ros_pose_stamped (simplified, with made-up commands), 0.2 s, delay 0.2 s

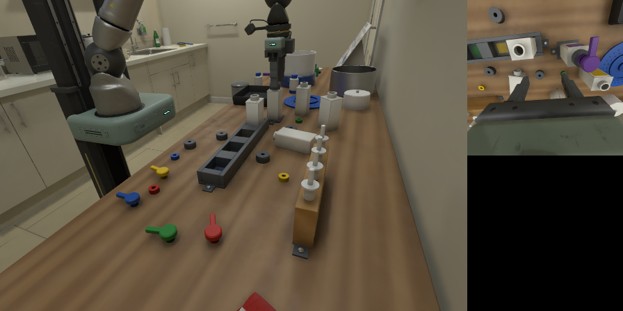R 557 148 159, 1 0 -100, 3 100 0, 67. Base. Camera 727 -604 330, -36 80 -49, 93 37 -7
pose: {position: {x: 0.5574, y: 0.1484, z: 0.1591}, orientation: {x: 0.017, y: 1.000, z: 0.000, w: 0.005}}
gripper: {position: 0.0666}
base: {forward: 0.0000, left: 0.0000, turn_left: 0.000}

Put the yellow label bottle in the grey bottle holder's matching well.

pose: {position: {x: 0.5983, y: 0.2517, z: 0.1585}, orientation: {x: 0.025, y: 1.000, z: 0.003, w: 0.001}}
base: {forward: 0.0001, left: -0.0002, turn_left: 0.000}
